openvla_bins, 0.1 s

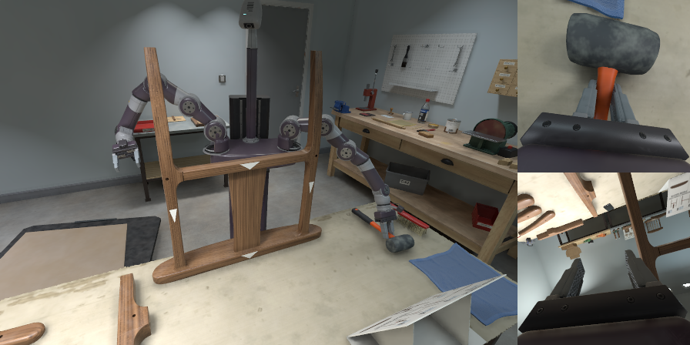R -536 -28 1092, 37 71 -60, 93 -25 28, 70. L 641 311 1320, 14 99 -6, -94 12 -32, 26. Base. Camera 1588, 3 -90 -43

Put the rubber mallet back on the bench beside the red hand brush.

128 128 128 128 128 128 191 128 130 129 128 128 128 1 128 128 128
